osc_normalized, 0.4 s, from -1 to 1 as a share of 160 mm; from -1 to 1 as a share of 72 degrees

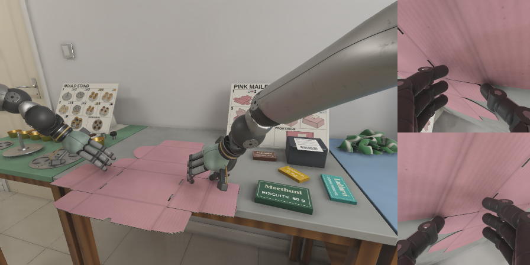R 564 -195 810, 33 57 -75, -52 77 36, 50, tips 0 -35 145, 23 33 147, 0 33 147, -23 33 147. L 546 167 810, 38 -54 -75, 44 82 -36, 43, tips 0 32 145, 23 -29 147, 0 -29 147, -23 -29 147. Base. Camera 55 -365 1121, 90 32 -31, 33 -94 -2

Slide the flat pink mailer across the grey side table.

[-0.010, 0.018, 0.113, -0.011, -0.009, 0.014, 0.18, 0.000, 0.000, 0.000, 0.000, 0.000, 0.000, 0.000, 0.000, 0.000, 0.000, 0.000, 0.000, 0.021, -0.041, 0.084, 0.032, -0.001, -0.041, 0.30, 0.000, 0.000, 0.000, 0.000, -0.014, 0.000, 0.000, -0.014, 0.000, 0.000, -0.014, 0.000, 0.000, 0.000, 0.000]
